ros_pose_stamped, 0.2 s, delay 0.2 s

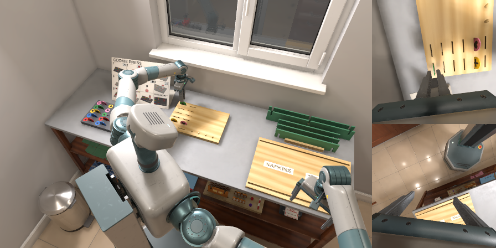R 469 -393 333, 0 0 -100, 0 100 0, 128. L 606 606 76, 0 0 -100, -86 -52 0, 17. Base. Camera -101 -451 1330, 36 53 -77, 80 -60 -4
right_pose: {position: {x: 0.4693, y: -0.3926, z: 0.3335}, orientation: {x: 0.000, y: -1.000, z: 0.000, w: 0.001}}
right_gripper: {position: 0.1280}
left_pose: {position: {x: 0.6062, y: 0.6056, z: 0.0760}, orientation: {x: -0.870, y: 0.492, z: -0.001, w: 0.001}}
left_gripper: {position: 0.0173}
base: {forward: 0.0000, left: 0.0000, turn_left: 0.000}

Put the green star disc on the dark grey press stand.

right_pose: {position: {x: 0.4696, y: -0.3928, z: 0.3332}, orientation: {x: 0.000, y: -1.000, z: 0.000, w: 0.001}}
left_pose: {position: {x: 0.6064, y: 0.6051, z: 0.0716}, orientation: {x: -0.870, y: 0.492, z: -0.002, w: 0.003}}
base: {forward: -0.0001, left: 0.0002, turn_left: 0.000}
